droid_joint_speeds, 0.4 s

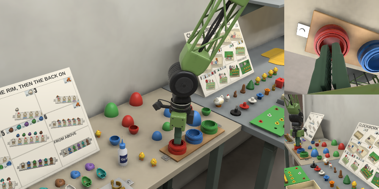R joints -13 35 120 0 25 13, 715 149 34, 0 0 -100, 0 -100 0, 5. Torso joints 555. Base. Camera 636 1064 699, 19 -86 -47, -97 -22 1

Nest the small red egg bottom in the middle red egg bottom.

[0.00, -0.04, -0.02, 0.00, 0.06, 0.00, 0.93, 0.000, 0.000, 0.000, 0.000]
